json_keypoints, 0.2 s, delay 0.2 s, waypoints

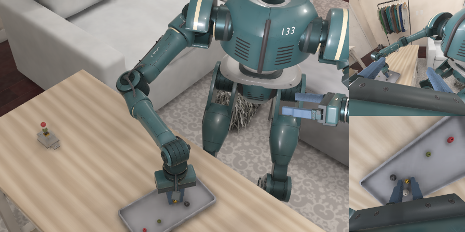R 535 -178 26, 0 0 -100, 48 -88 0, 21. L 377 102 335, -20 -95 -24, -90 28 -33, 110. Base. Camera 1274 7 1119, -69 -18 -70, -25 97 0
{"right": {"points": [534.7, -177.8, 146.1, 524.9, -159.8, 26.1, 544.6, -195.7, 26.0]}, "left": {"points": [401.9, 216.1, 363.8, 318.9, 120.4, 313.1, 436.0, 84.1, 356.5]}, "base": [0.0, 0.0, 0.000]}

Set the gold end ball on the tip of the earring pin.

{"right": {"points": [534.7, -177.9, 139.6, 525.0, -159.8, 19.6, 544.6, -195.7, 19.6]}, "left": {"points": [401.8, 216.1, 363.9, 318.9, 120.4, 313.1, 435.9, 84.1, 356.6]}, "base": [0.0, 0.1, 0.000]}
